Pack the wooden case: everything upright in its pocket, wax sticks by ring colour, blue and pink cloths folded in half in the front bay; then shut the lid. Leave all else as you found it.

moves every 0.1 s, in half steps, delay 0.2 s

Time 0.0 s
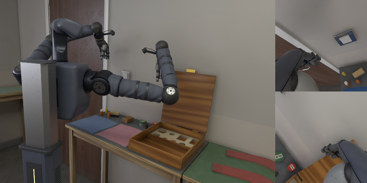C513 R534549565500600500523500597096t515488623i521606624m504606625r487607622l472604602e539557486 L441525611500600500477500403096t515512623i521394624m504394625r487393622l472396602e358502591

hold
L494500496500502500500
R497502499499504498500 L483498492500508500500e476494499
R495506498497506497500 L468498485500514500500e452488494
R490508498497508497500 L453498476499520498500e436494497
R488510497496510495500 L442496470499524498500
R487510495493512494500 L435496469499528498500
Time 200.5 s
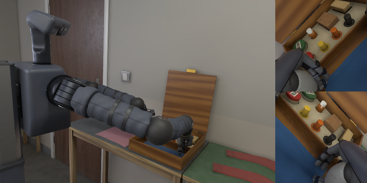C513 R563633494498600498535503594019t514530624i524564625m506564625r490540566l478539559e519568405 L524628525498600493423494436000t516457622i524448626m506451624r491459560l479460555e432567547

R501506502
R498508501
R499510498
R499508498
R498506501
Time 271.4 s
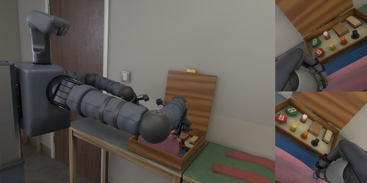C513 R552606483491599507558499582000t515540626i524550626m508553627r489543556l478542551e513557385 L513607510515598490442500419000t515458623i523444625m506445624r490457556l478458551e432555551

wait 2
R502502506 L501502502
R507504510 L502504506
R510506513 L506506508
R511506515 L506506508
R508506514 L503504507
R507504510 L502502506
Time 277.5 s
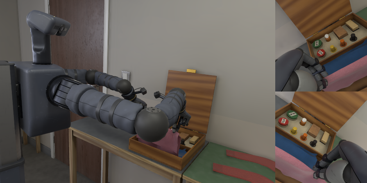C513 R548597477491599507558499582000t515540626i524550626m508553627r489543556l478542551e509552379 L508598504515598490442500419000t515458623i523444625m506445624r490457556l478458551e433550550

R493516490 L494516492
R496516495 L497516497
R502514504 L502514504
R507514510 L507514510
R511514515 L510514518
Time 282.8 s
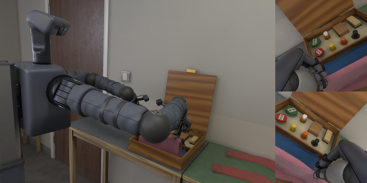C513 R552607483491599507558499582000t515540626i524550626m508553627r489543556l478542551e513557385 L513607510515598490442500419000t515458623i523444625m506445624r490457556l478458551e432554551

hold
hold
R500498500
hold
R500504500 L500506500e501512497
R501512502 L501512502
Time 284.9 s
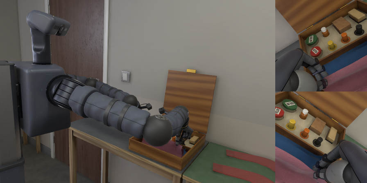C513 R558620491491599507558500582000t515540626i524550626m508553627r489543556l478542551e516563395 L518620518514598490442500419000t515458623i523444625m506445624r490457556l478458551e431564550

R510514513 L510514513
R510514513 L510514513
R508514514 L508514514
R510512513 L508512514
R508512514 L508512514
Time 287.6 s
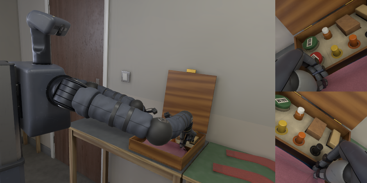C513 R566629502491599507558499582000t516540626i525550626m508553628r489543556l478542551e519570409 L526629530515598490442500419000t515458623i523444625m506445624r490457556l478458551e432568548

R497498497t499503498i498501500m499498498r500499506l501498507 Lt500508501i501496500m500495501r500503508l501502507
R498496496t500494498i499509500m499507499 L497498499t500510501i501494500m501494501
Rt500496499i499506500m500504500r500500502l500499502 L499498498r500501503l500501503
R497498499t500489499i499512499m500511499r500500502l500500502 L498498496t500506500i500496500m500496500r500500502l500500502
R497498499t500496500i500504500m500503500r500500502 L498498496t500504500i500496500m500496500l500500501
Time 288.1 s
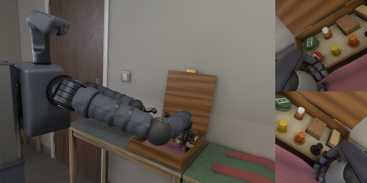C513 R566628502491599507558499582005t515537624i523557626m506557625r490541563l479539558e519570408 L526628529515598490442500419014t515468624i524439625m507439625r490460564l479461558e431568548

R497498497t500493500i501506500m500507500r500500502 L497498497t500503500m500496500
R497498497i501504500r500499501 Lt500504500i500496500m500496500
R498498496t500494500i500505500m500506500 L499498498i500497500m500497500
R499496498 L498496496t500503500i500497500m500497500
R499488498i500502500 L498486496
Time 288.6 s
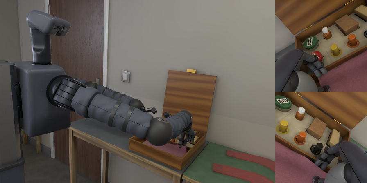C513 R565627501491599507558499582023t515528624i524566625m506566625r490540566l479539560e519570407 L526628529515598490442500419025t515473624i524434625m506433625r490460566l479461560e431568548

R498478496t500498500i500502500m500502500e501486493 L497476499t500502500i500498500m500498500
R497472497i500502500e504480494 L495470498
R495466498t500498500i500502500m500502500e504482494 L494466496t500502500i500498500m500498500
R494466496e501488491 L490462496
R497464493t500498500i500502500m500502500 L486462497t500502500i500498500
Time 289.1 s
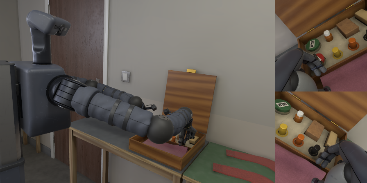C513 R564622500491599507558499582030t515525624i524569625m506570625r490540566l479539560e520566406 L525621528515598490442500419030t515476624i524431625m506430625r490460566l479461560e431565550

R494464492i500501500m500501500 L481464495
R492462491i500501500m500501500 L476466495m500499500
R491460489 L474464494
R490462487t501499500i500501500m500501500 L474464496t501501500
R491470489 L478472494e489492515
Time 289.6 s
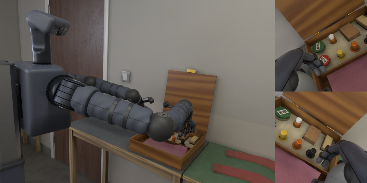C513 R563611498491599507558499582033t514523624i524571625m506571625r490540566l479539560e519563402 L519611526515598490442500419033t514477624i524429625m507429625r490460566l479461560e429559555

R494478492 L483478496e493498509
R498488496 L492488497
R500494500
hold
hold
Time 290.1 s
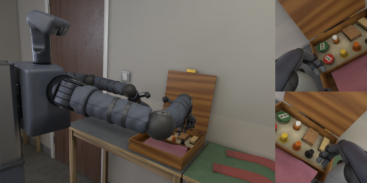C513 R561606496491599507558499582035t515522624i524572625m506572625r490540566l479539560e519561400 L516607526515598490442500419034t515478624i524429625m507428625r490460566l479461560e427558557

R500490504503500497500 L493496503
R500476511506500493500 L483492507
R500460520509502490500 L472486512501502502500
R500446526514504487500 L465482515502504504500
R501434532517504484500 L459480515503504503500
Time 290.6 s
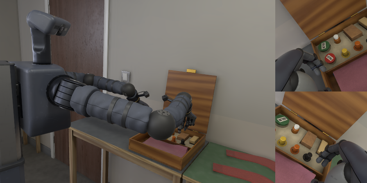C513 R562601499496599511558493581035t515522624i524572625m506572625r490540566l479539560e519560400 L512605527514599490441500419034t515478624i524429625m507428625r490460566l479461560e425557560

R504426535518504481500 L455478517503504503500
R503422538519504479500 L453476518502504504500
R501424539519504479500 L451476518502506504500t500501500i500499500m500499500
R503424542520502481500e506488515 L451480518503506503500
R503426544519502483500 L451482518503504503500t500502500i500498500m500498500
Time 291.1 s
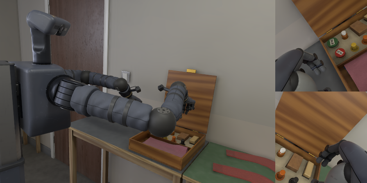C513 R564581509514595528558469576035t515522624i524572625m506572625r490540566l479539560e520558401 L500599532511599492438501422035t515478624i524429625m507428625r490460566l479461560e417553569

R506428545518504481500 L451486518502504504500
R509430546518504481500 L453488518503504503500t500502500i500498500m500498500
R510434548517504484500 L453490518503504501500
R511434552517504484500 L452492516503504501500t500503500i500497500m500497500
R511436556517504484500 L452494516503504501500
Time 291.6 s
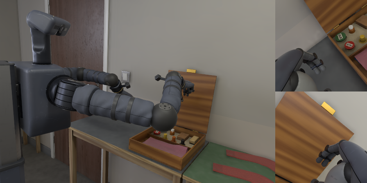C513 R566561522530585542553448567035t515522624i524572625m506572625r490540566l479539560e522557410 L487595537509599494435502424039t515480624i524426625m507426625r490460566l479461560e407550577

R511438556517502484500 L452496516504504500500t500504501i500496501m500497500
R513440557515502485500 L452498516
R515440557515504485500 L452500516502504499500t500504500i500497500m500497500
R513440557517504484500 L452500516504504498500t500502500
R513442557516504487500e498490557 L452500516504504500500t500503500i500498500m500497500
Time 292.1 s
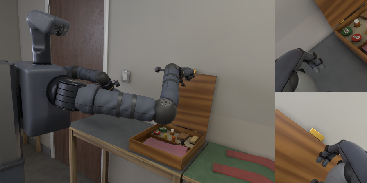C513 R571544538543573553546431556035t515522624i524572625m506572625r490540566l479539560e524557426 L474594542510599497432504427049t515485625i524421626m507422625r490460566l479461560e395549583

R517450556512502488500 L452500516i500497500m500497500
R521462554511502489500 L454500515502502499500t500503500i500496500m500496500
R523474549 L458500513504504498500
R525484544503502497500 L462500512504504498500t500503500
R522490532 L470500511
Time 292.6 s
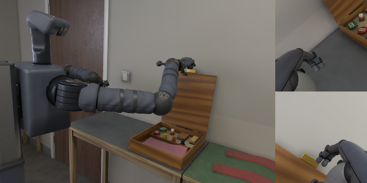C513 R576531553551562559540422548035t515522624i524572625m506572625r490540566l479539560e523553442 L461594546511599500430508429057t515489625i524417625m507417625r490460566l479461560e382549587

R516496522502500499500 L479500507
R508498509
hold
hold
hold
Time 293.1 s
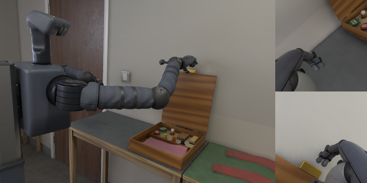C513 R580530559551561560539421547035t515522624i524572625m506572625r490540566l479539560e521551449 L456594548511599501429509430059t515491625i524416625m507416625r490460566l479461560e376549588

R503502507
R506504515
R508504518
R510504518
R509504516
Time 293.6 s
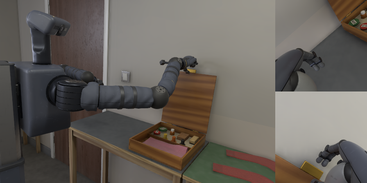C513 R581531561551561560540421547035t515522624i524572625m506572625r490540566l479539560e521551451 L456594548511599501429509430059t515491625i524416625m507416625r490460566l479461560e376549588

R507506512
R504508509
R502512506
R501514502
R500512500
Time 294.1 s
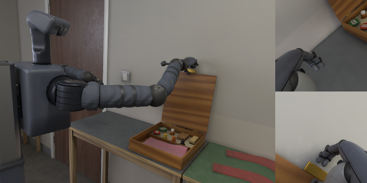C513 R583533565551561560540421547035t515522624i524572625m506572625r490540566l479539560e519551455 L456594548511599501429509430059t515491625i524416625m507416625r490460566l479461560e376549588

R499510498
R499510498
hold
R500502500
hold
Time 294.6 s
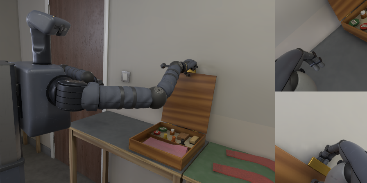C513 R583536565551561560540421547035t515522624i524572625m506573625r490540566l479539560e519553455 L456594548511599501429508430059t515491625i524416625m507416625r490460566l479461560e376549588

hold
R498502496
R496504495
R495506493
R495506493
R497506493
